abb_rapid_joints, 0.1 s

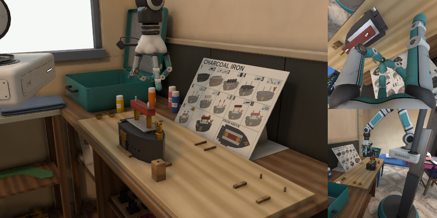R joints -30 20 117 0 42 5, 460 235 229, 1 0 -100, 90 43 1, 12, tips 0 -14 132, 97 -31 142, 8 11 132, -8 11 132, -98 -32 141. Torso joints 768. Base. Camera 398 -746 428, 10 95 -29, 99 -10 -1
MoveAbsJ [-30.3,20.2,117.4,0.1,41.8,5.0], vmax, fine, tool0;
g_MoveTo 11.6;
Set_thumb [0.0,-13.8,132.3];
Set_index [97.0,-31.4,141.9];
Set_middle [7.7,10.9,132.4];
Set_ring [-8.4,11.4,132.3];
Set_little [-98.1,-31.8,141.2];
Set_torso [768.2];
Set_base [0.0,0.0,0.0];

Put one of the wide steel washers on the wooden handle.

MoveAbsJ [-30.2,14.6,126.0,0.1,39.1,5.0], vmax, fine, tool0;
g_MoveTo 0.0;
Set_thumb [0.0,-10.9,130.1];
Set_index [101.5,-32.8,138.2];
Set_middle [5.6,8.6,130.4];
Set_ring [-6.4,9.1,130.1];
Set_little [-102.0,-33.1,138.2];
Set_base [0.1,0.0,0.0];
